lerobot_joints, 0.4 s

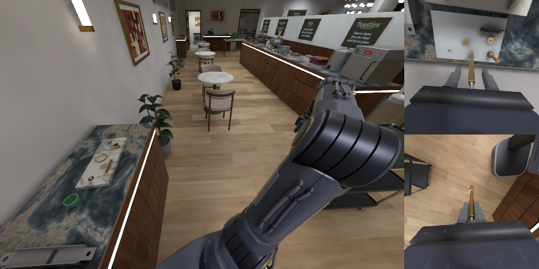R joints 89 -4 20 78 -6 88 -69, 171 -584 304, 0 0 -100, 0 100 0, 12. L joints 38 35 -54 43 25 92 -14, 290 713 218, 0 0 -100, -88 47 0, 50. Torso joints 584. Base. Camera 44 -44 687, 65 -40 -65, -53 -85 0
{"right_j1.pos": 88.9, "right_j2.pos": -4.4, "right_j3.pos": 20.0, "right_j4.pos": 77.7, "right_j5.pos": -5.6, "right_j6.pos": 87.7, "right_j7.pos": -69.4, "right_grip.pos": 11, "left_j1.pos": 38.4, "left_j2.pos": 35.3, "left_j3.pos": -54.1, "left_j4.pos": 43.3, "left_j5.pos": 25.1, "left_j6.pos": 91.9, "left_j7.pos": -14.3, "left_grip.pos": 45, "t1.pos": 583.6, "forward.pos": 0.0, "left.pos": 0.0, "turn_left.pos": 0.0}

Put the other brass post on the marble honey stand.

{"right_j1.pos": 88.9, "right_j2.pos": -4.4, "right_j3.pos": 20.0, "right_j4.pos": 77.6, "right_j5.pos": -5.5, "right_j6.pos": 87.8, "right_j7.pos": -69.4, "right_grip.pos": 0, "left_j1.pos": 38.4, "left_j2.pos": 35.3, "left_j3.pos": -54.2, "left_j4.pos": 43.3, "left_j5.pos": 25.1, "left_j6.pos": 91.9, "left_j7.pos": -14.3, "left_grip.pos": 4, "t1.pos": 583.7, "forward.pos": 0.0, "left.pos": 0.0, "turn_left.pos": 0.0}
